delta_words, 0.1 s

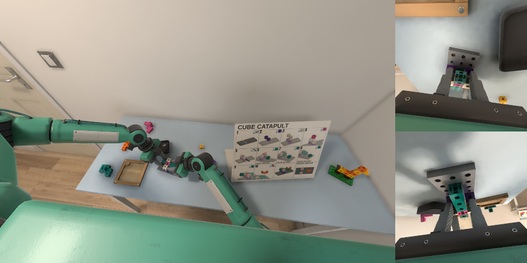R -129 663 329, -73 64 26, -33 0 -94, 32. L -177 659 347, 39 91 -13, 31 0 95, 32. Base. Head 6 50. Camera 1486, 0 77 64, 100 0 0

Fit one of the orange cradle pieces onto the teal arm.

R right 1 up 1 L left 1 up 2 B500500500
